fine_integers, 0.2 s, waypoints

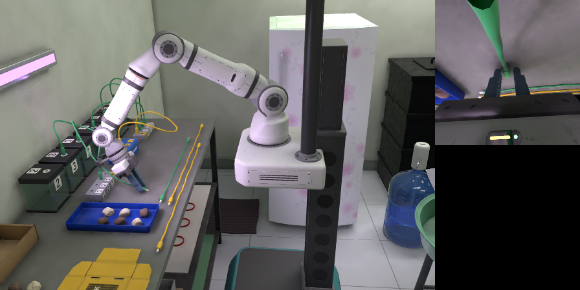R 510 203 820, -46 -1 -89, 3 -100 -1, 21. Base. Camera 7 1367 1518, 17 -90 -41, -99 -16 -5
51008,20292,81970,-30516,-533,7445,2138,0,0,0

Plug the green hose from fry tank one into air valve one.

51038,20246,81985,-30544,-542,7288,0,46,0,2
